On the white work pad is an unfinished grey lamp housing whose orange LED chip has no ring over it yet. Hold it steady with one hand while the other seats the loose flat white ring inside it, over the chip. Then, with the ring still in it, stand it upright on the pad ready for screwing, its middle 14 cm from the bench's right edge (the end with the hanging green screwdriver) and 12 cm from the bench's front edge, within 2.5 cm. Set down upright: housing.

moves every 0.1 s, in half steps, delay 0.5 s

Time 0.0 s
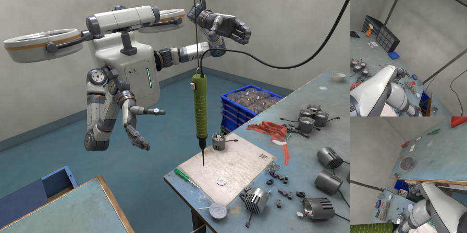C531 R476581379590523463456541420096t515488623i521606624m504606625r487607622l472604602e406616414 L542531428491530405401492507096t515512623i521394624m504394625r487393622l472396602e548561516

hold
Lm500502500
Li498500500m500519499r500511501l500502501
Li496500500m500544485r500542494l502524507
Li495500500m501556462r502564467l506554496
Lm502543456r503552448l507562468
Li498500500m502519468r502524454l504539454
Lr501504475l502513462
Lm501501494l500499483
Lm500500495r500500498
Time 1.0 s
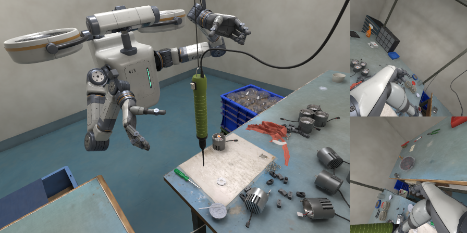C531 R476581379590523463456541420096t515488623i521606624m504606625r487607622l472604602e406616414 L542531428491530405401492507092t515512623i519394624m504415623r487408622l472402605e548561516

Lr500500498l501500498
Ri501500500r500489501l500498501
Ri502500500m501500500r500458494l502476507
Rm502500500r502436467l506446496
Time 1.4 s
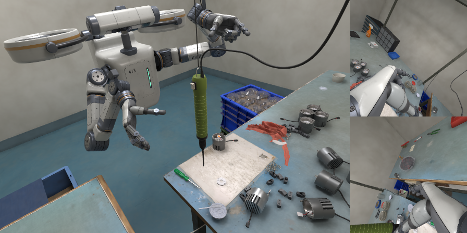C531 R476581379590523463456541420096t515488623i521606624m504606625r487607622l472604602e406616414 L542531428491530405401492507072t515512623i516395624m506456579r490460569l478461563e548561516

Rm502500500r503448447l507438468
Ri501500500r502476454l504461454
Rr501496475l502487462
Rr500500493l500501483
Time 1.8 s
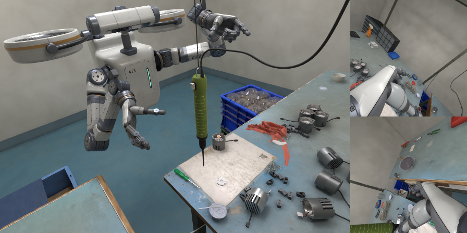C531 R476581379590523463456541420096t515488623i522605624m504606625r487600622l472603603e406616414 L542531428491530405401492507072t515512623i516395624m506456574r490460566l479461560e548561516

Rt500501500i500499500m500499500r500500497l501500495 Lt500499500i500501500
R501504502497496499500t500511501i500492501m500489500l501500498 L500506496503502498500t500488501i499511501
R501512506494492501500i500492501 L497518488506508494500
R503518512489486502500t500507501i500493501m500495500r500500499l500500499 L494530478508514490500t500487500i500515496
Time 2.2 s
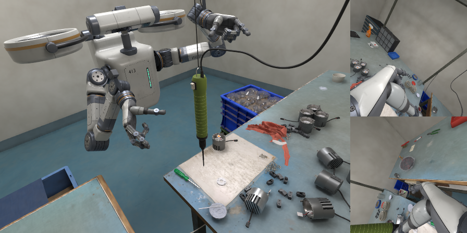C531 R476581379590523463456541420096t515488623i523606624m506606625r490540575l478538578e406616414 L542531428491530405401492507072t515512623i516395624m506456574r490460566l479461560e548561516

R505524516485482502500i500499500m501500500 L492540475512516486500t500489494i500514489
R505530520483478503500t500501500i500498500m500499500 L491550468516520484500t500487486i501515483
R506534522480474502500t500501500 L490558464518524483500t501488484i501508489
R508536525479472503500 L491564461519526482500t500495491i501503493
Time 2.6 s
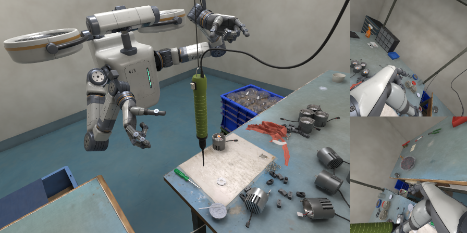C531 R476582380590523463457540419096t515490624i524603625m506604625r490540567l479539561e405617415 L542531427490531406401492508067t515509624i515398625m506456574r490460566l479461560e548561516

R508536525480472505500m500499500e428492527 L491564461518524480500t500498497i500499500
R511538526480470505500e432484522 L490570459518526480500t499495499i500504499m500500498r500499499l500500499
R513538525480470505500e440482520 L490572459519526482500t500499499i499500500m500500499r500499500
R514538527480470505500e452480513 L491572461519526482500t500494500i501507498m500500499r500500498
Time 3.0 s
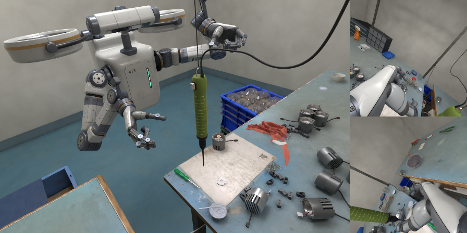C531 R477588384595521475470529409083t515498624i523596625m506597625r490540566l479539560e395620420 L540542421481543412403502522036t515489616i516421611m506456574r490460566l479461560e549564516

R514538527480470505500e459478506 L491574461519526482500t501487495i502512495m500500497r500500497l500500497
R516538528480470505500e469478500 L491578461518526483500t500501498i500499499m500500501r500500501l500500501
R518538526481472507500e479478492 L491578461518526483500l500500501
R520540525482472506500 L489578462519526482500r500500502
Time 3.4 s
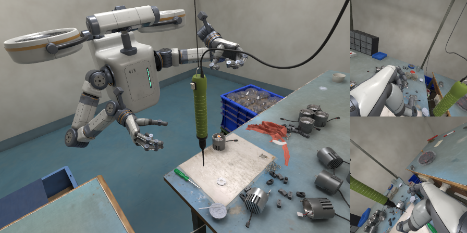C531 R479596390597522493490513401082t515498624i523595625m506596625r490540566l479539560e379619427 L537557413472558424410512542029t515484609i516423609m506456573r490460566l479461559e549569515

R523540526481470507500 L489580462518526480500
R525542527482470509500 L491584461518528480500t500501500
R530540527485472509500 L492584463518526483500e491510461
R536542530486470511500 L492586463518526483500
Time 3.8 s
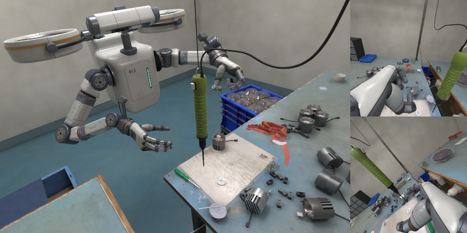C531 R483605397596527511512498401082t515498624i523595625m506596625r490540566l479539560e371614429 L535575405467572439423516561020t516478606i517429606m506456572r490460565l479461558e548573510

R542546531486468511500 L491588461517528481500
R551550530488470512500 L491592461517528481500
R562550530494470513500 L490592464518526483500
R576550529501472513500 L490594464518528483500
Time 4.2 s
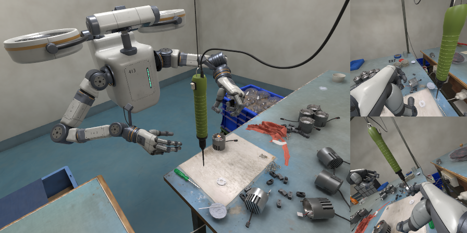C531 R487613403591533526531487406082t515498624i523595625m506595625r490540566l479539560e369610424 L533591398467583455437516576029t516484607i516423607m506456574r490460566l479461559e546577502

R584546524509478511500 L492594463517528481500
R583536518517484509500 L492588467515526482500
R577528512520490507500 L493580472514522485500
R561518505518496503500 L496564477511518487500
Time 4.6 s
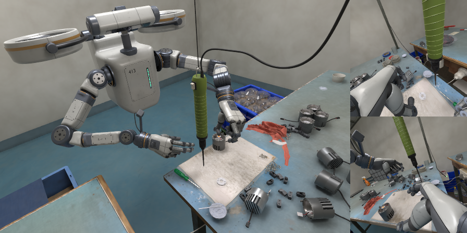C531 R498625411578545543556481419082t515498624i523595625m506595625r490540566l479539560e377607415 L531613390472593475459512590029t516484607i516423607m506456574r490460566l479461559e543580492

R547512505517500501500 L496550481508514490500
R529506501512502500500 L498530489503508493500
L500510496501502497500
hold
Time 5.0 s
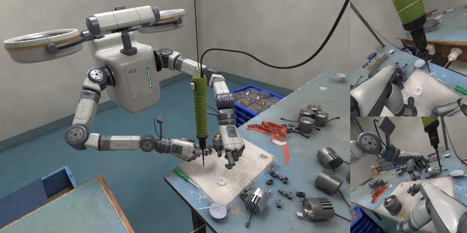C531 R515634416566546559569492428082t515498624i523595625m506595625r490540566l479539560e397603404 L529633383480598492479504598029t516484607i516423607m506456574r490460566l479461559e535585480

R500500500
hold
hold
R501500502t500501500i500499500m500499500 L500502500
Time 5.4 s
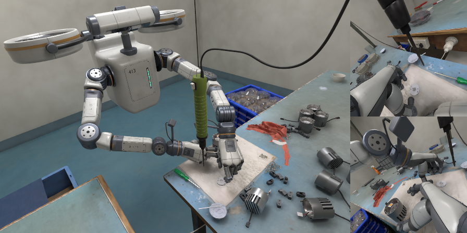C531 R523637417566540564570500428082t515498624i523595625m506595625r490540566l479539560e409601402 L528643380486599498488500599029t516484607i516423607m506456574r490460566l479461559e527588471

R509504511t500505500i500498500m500498500 L498510497
R516510523t500518501i500492501m500491500r500501498l500500498 L495520496
R522514529t500506500i500497500m500497500r500501500l501500500 L494524494
R525514530t501520499i500489500m500489499r500500498l501501498 L497524495
R523510526t500493499i500501499m500501500r500500501l500500501 L495520496
R522508524m500502500l500500501 L499518498
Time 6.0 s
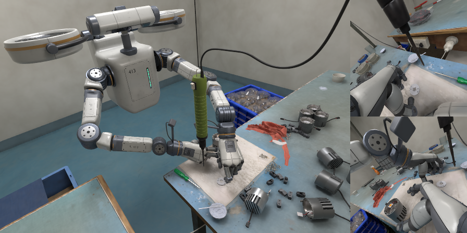C531 R523637417566541563569500428082t515498624i523595625m506595625r490540566l479539560e409601402 L528642380486599498488500599029t516484607i516423607m506456574r490460566l479461559e527588471

R518506519 L500516500
R516506516501500502500 L499514498
R514504515 L500512500
R511502510 L500508500
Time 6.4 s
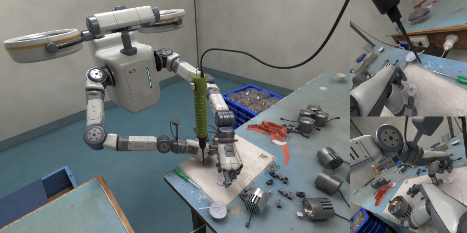C531 R528639423566540564570500428063t515511625i523589626m506589625r490541565l479539559e413607406 L527647379486599498488500599029t516484607i516423607m506456574r490460566l479461559e524590469

R506502506
hold
hold
hold
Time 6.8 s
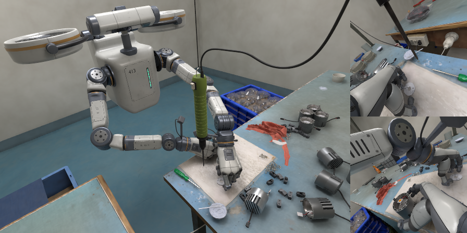C531 R532640427566541564570500428072t515504624i523590625m506591625r490541566l479539560e417611410 L527651378486599498488500599029t516484607i516423607m506456574r490460566l479461559e523591468

Rt500506500i500494500m500495500 Lt501495500i501505501
hold
Rt500506500i500494500m500495500
Rt500505500i500494500m500495500 Lt500497500i500505500
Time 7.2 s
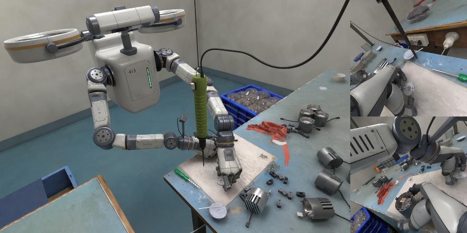C531 R533641429566541564570500428072t515503624i523590625m506591625r490541566l479539560e418612411 L527651378486599498488500599029t516484607i516423607m506456574r490460566l479461559e522591468

Rt500505500i500495500m500495500 Lt500497500i500505500
Ri500495500m500495500 Li500505500
Rt500504500i500501500m500495500 Li501505500
Rt500499500m500499500 L501506502t500501500i500501499
Rt500504500i500498500m500499500l500500499 Lt500498499i500503498m500500499r500500499l500500499
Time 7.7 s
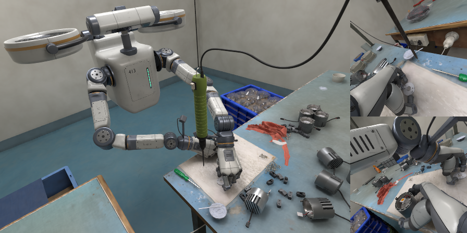C531 R533641429566541564570500428062t515509624i523585625m506586625r490541566l479539560e418612411 L527651378486599498488500599023t516480606i517428608m506456574r490460566l479461559e522591468

Rt500509499i500495500m500497499r500500497l500500497 Lt500497499i500503498m500500497r500500497l501500497
Ri500494500l501500497 L501498502t500496500
Rt500509499i500495500m500495499r500500497 L501486502i501505499m500500497r500500497
Rr500500497l501501497 L500468504500498500500m500500497r500500497l501500497e522482513
L502454515500494500500t500499499i501503499m500500497e536476525
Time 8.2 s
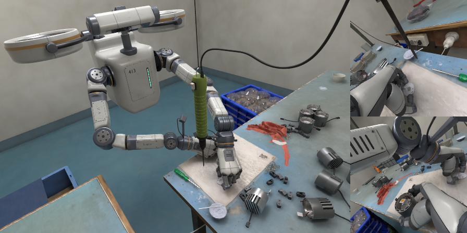C531 R533641429566541564570500428054t515512624i524582625m506581625r490541566l479539560e418612411 L527651378486599498488500599018t517478606i517433608m506456574r490460566l479461559e522591468

Rr500500497 L503442528500486500500i500503499m500500497r500499498l500499498e550474540
Rm500495499r500500497l500500498 L506432541500478500500
L507426551500472500500t500498499i500504499
Rr500501497l500500498 L507426559501468502500m500500499r499499499l500499499
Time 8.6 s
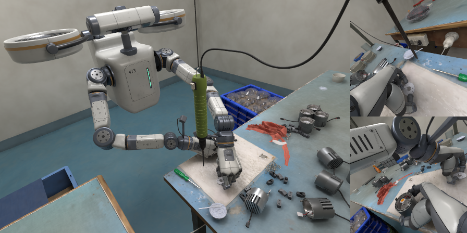C531 R533641429566541564570500428051t515514624i524580625m506581625r490540563l479539557e418612411 L527650378486599499488500599018t517477607i517432608m506456571r490460563l479461557e523591469

L506440561501466502500i501505498m500499498r499499498
L508454565500464500500t500497498l500499499
Rr500501499l500501499 L508476565500464500500m500499498r500499498l500499498
L508496565501464502500t499497498i501506498m500500498r500499498
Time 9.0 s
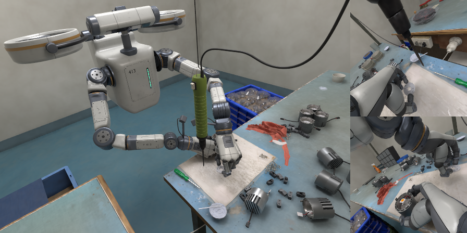C531 R533641429566541564570500428051t515514624i524580625m506581625r490540560l479540554e418612411 L527640383487599497481500598018t517477607i517432608m506456568r490460561l479461554e533585477

L508510565501464502500m500500498r500499498
Rr499501499l500501499 L508518565501464502500
L507522563501464502500e508506537
L507524559501466502500e507506535
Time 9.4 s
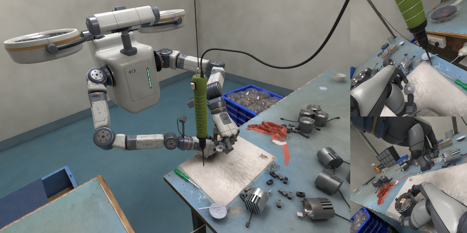C531 R533641429566541564570500428051t515514624i524579625m506581625r490541557l479540552e418612411 L529626395488599494457501590018t517477607i517432608m506456566r490459559l479459553e541580489

L507520551500470500500e505504527
L507518547500474500500t500499499i501504498e503506524
L505514539501478502500t499500499m500500502r500500501l501501501
L503512528503484501500m500501503r500501502l501501502
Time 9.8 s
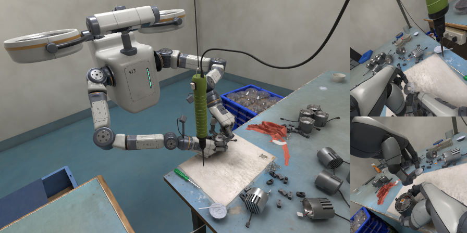C531 R533641429566541564570500428051t515514624i524579625m506581625r490542557l478541551e418612411 L532625410490599490434501576018t517476607i517432608m506455564r490458557l478458552e545581499

L501506518502490499500i500503499m500501503r500501503
Lm500501502l500500502
hold
L500500500
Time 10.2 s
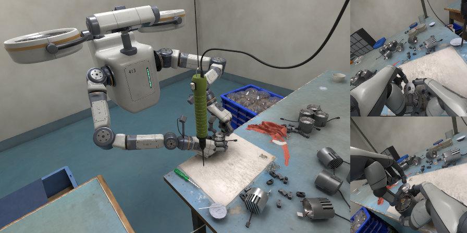C531 R533641429566541564570500428051t515514624i524579625m506581625r490543556l478542551e418612411 L534630423493599487417501556018t517476607i517432608m506455563r490458557l478458552e546582505

L500500500
hold
hold
L498508501500498500500
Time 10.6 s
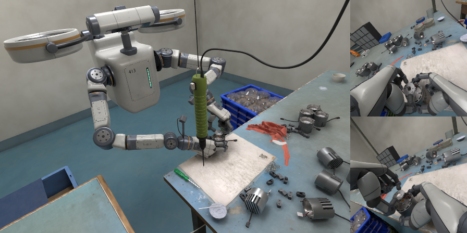C531 R533641429566541564570500428051t515514624i524579625m506581625r490543556l478542551e418612411 L534632427494599488412500548018t516477606i517432608m506456566r490459559l479459554e546583507

L497516502
L497518502500498500500
L498516501500498500500
L497514499
L497512499
L500510500
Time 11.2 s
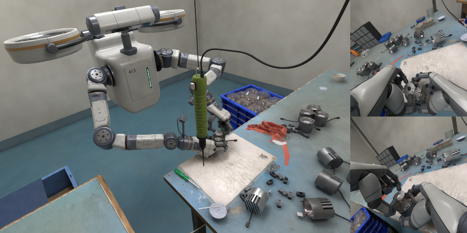C531 R533641429566541564570500428051t515514624i524579625m506581625r490543556l478542551e418612411 L534633428494599488412500548018t516477606i517432608m506457567r490458560l478459554e546584507

L500508500
hold
hold
Lt500499500i500502500
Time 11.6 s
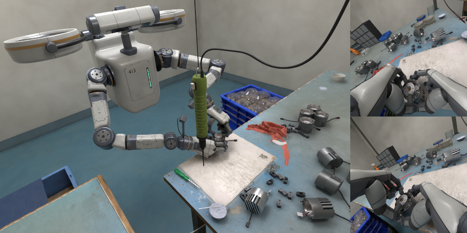C531 R533641429566541564570500428051t515514624i524579625m506581625r490543556l478542551e418612411 L533636428494599488412500547018t516477606i517432608m506457567r490458560l478459554e545585507

Lt500500501i500501500
Lt500502500i500498500
L500504500500498500500t499505501i500496500
hold
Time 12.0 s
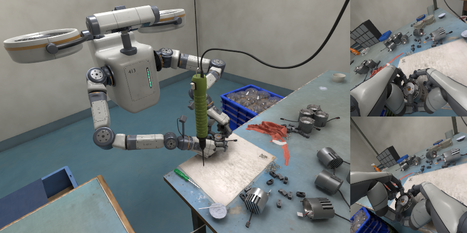C531 R533641429566541564570500428051t515514624i524579625m506581625r490543556l478542551e418612411 L533637428494599488412500547018t516477606i517432608m506457567r490458560l478459554e545586507

Lt499504501
Lt499503500i499498500
Li499498500
L501498502t500503500
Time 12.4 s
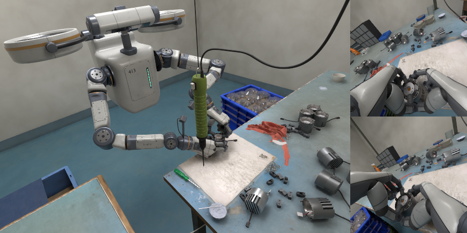C531 R533641429566541564570500428051t515514624i524579625m506581625r490543556l478542551e418612411 L533637428494599488412500547019t516477606i517431608m506457567r490458560l478459554e545586507

L499488503
L498478501498502497500t501501500i500499500
L497470502495502491500t502498500m500500504r500500502l500500502
L497470502493500488500m500500505
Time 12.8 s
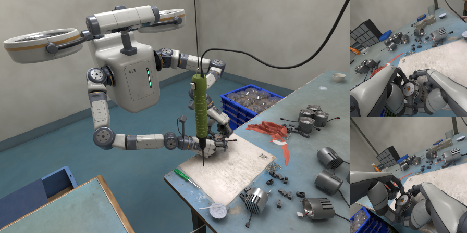C531 R533641429566541564570500428051t515514624i524579625m506581625r490543556l478542551e418612411 L533637428494599487411500546023t515481606i517428608m506457567r490458560l478459554e545586507

Rt501508500 L497476502494500490500t501498500m500500506
L497486502496500493500t500499500r500500502l500500502
L498494501498500497500r500500502
L500500500m500500501r500500502
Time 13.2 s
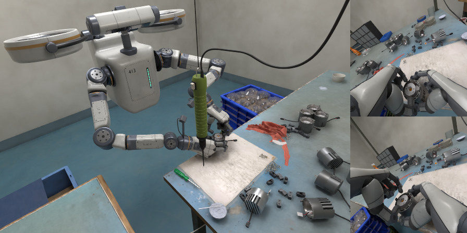C531 R533641429566541564570500428051t515514624i524579625m506581625r490543556l478542551e418612411 L533634428495599487412502547026t516483606i516427608m506457567r490458560l478459554e546585507

Lr500500502l501500501
hold
Lt504498501i500497501m500500501
Lt522486504i500482507m499501515r500502507l500501501
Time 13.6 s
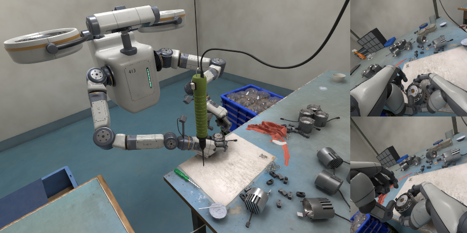C531 R533641429566541564570500428051t516514624i524579625m506581625r490543556l478542551e418612411 L533629428502598483412510546024t517481606i516426608m506457573r490459563l478459557e546584507

Lt543467498i501455504m498472545r499495532l500501516
Lt547448484i505444494m497419545r495456554l493482540
Lt528439470i508456488m499398516r493403531l484441540
Lt503445466i509476487m500420488r494407505l479422515
Lt489465478i506488490l486439492
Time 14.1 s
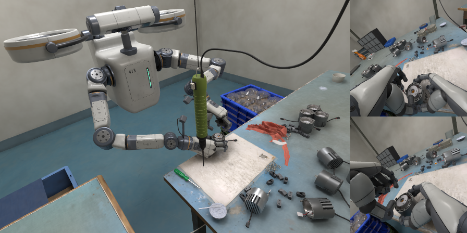C531 R533641429566541564570500428051t516514625i524579625m506581625r490543556l478542551e418612411 L533629428502598483412510547024t519480607i516425609m506457575r490459565l479459558e546584507

Lt494487491i502497498m501492494r499486491l495479490
Lt494505507i495520516m500519511r500506504l500496496
Lt491522514i491554529m499567515r502546516l502518509
Lt479535513i492581523m501596483r505586495l512557504
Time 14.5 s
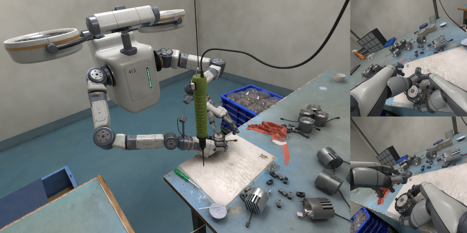C531 R533641429566541564570500428051t516514625i524579625m506581625r490543556l478542551e418612411 L533629428502598483412510547039t571422590i522366605m504371620r485394620l468427605e546584507

Lt468544501i497572508m502580458r507585459l517572480
Lt471537493i500544498m503539456r506551451l513555459
Lt481522493l509521464
Lt490511496i500505498m500502493r500502491
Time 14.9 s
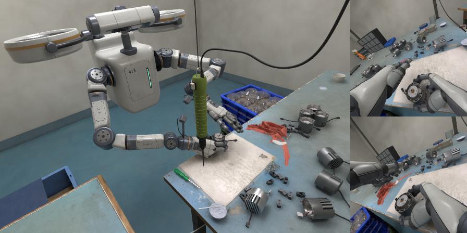C531 R533641429566541564570500428051t516514625i524579625m506581625r490543556l478542551e418612411 L533629428502598483412510547026t563400576i525363604m504357611r483364606l459387594e546584507

Lm500500495r500500494l501500494
Rt499509499i499495499m500496500 L501504502t497501499
L502508503t499500499
L501512506t499500499
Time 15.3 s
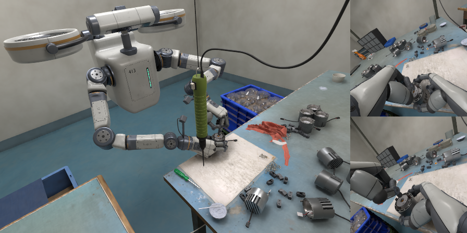C531 R533641429566541564570500428051t516514625i524579625m506581625r490543556l478542551e418612411 L533629428502598483412510547000t530449584i517448626m506456581r490459575l476461570e546584507

L500514504
L501516502
L501516502i500498501
L501514502i500498501
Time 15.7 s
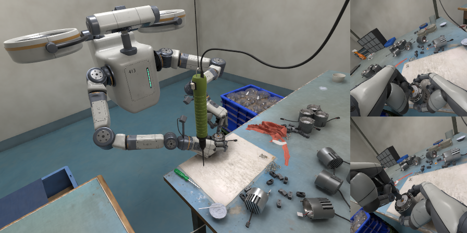C531 R533641429566541564570500428051t516514625i524579625m506581625r490543556l478542551e418612411 L533630428502598483412510547000t522456581i517453624m506456575r490460567l477461560e546584507

L503514501
L502512499
L499510498e501498497
L499510498i499499500
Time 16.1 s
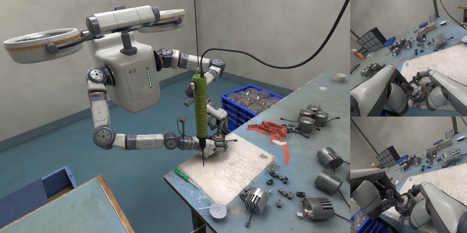C531 R533641429566541564570500428051t516514625i523579625m506581625r490543556l478542551e418612411 L533633429502598483412510547000t522456581i518454624m506456575r490460566l478461560e546586508

L499510498
hold
L500504500
hold
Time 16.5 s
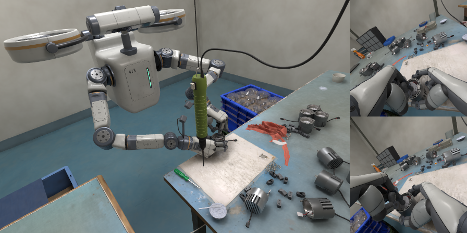C531 R533641429566541564570500428051t516514625i523579625m506581625r490543556l478542551e418612411 L533636429502598483412510547000t521456580i518453624m506456575r490460566l478461560e545587509

Li499497501
hold
Li499496501
Li499496501
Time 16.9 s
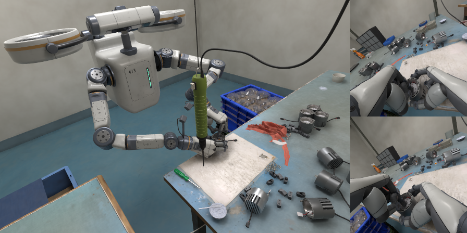C531 R533641429566541564570500428051t516514625i523579625m506581625r490543556l478542551e418612411 L533637429502598482412510546000t521456580i518455624m506456575r490460566l478461560e545587508

Li499495501
hold
L500498500
L500496500
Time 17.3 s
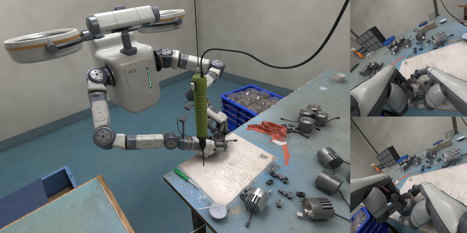C531 R533641429566541564570500428051t516514625i523579625m506581625r490543556l478542551e418612411 L533637429502598482412510547000t521456580i518454624m506456575r490460566l478461560e545587508

L500494500i499494502
L500490500
L501482502i499497501
L503474501i500501500
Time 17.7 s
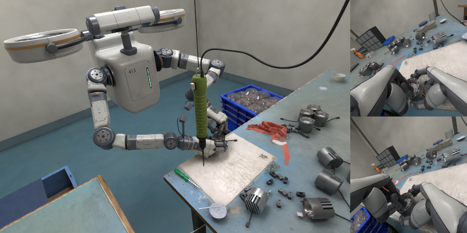C531 R533641429566541564570500428051t516514625i523579625m506581625r490543556l478542551e418612411 L533637429502598482412510547000t521456580i518454624m506456575r490460566l478461560e545587508

L500466500
L499464498i500502499
L500468500
Rt498508499 L500478500
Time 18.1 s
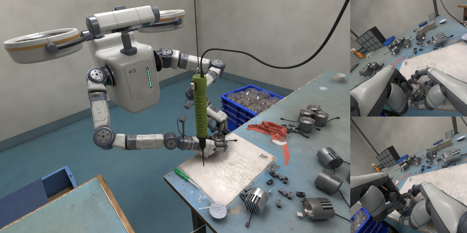C531 R533641429566541564570500428051t516514625i523579625m506581625r490543556l478542551e418612411 L533635429502598483412510547000t521456580i517450625m506456575r490460566l478461560e545586508

hold
hold
hold
hold
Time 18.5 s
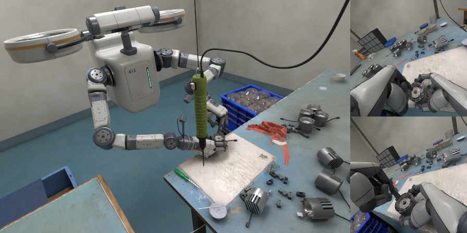C531 R533641429566541564570500428051t516514625i523579625m506581625r490543556l478542551e418612411 L533628429502598482412510547000t521456580i517452624m506456575r490460566l478461560e546584508

hold
L500508500
L500516500
L500520500
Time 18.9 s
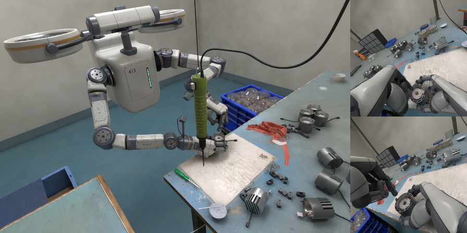C531 R533641429566541564570500428051t515514624i523579625m506581625r490543556l478542551e418612411 L533626429502598483412510547000t521456580i517452624m506456575r490460566l478461560e546583508

L502520499
L500520500
L500518500
L503518501
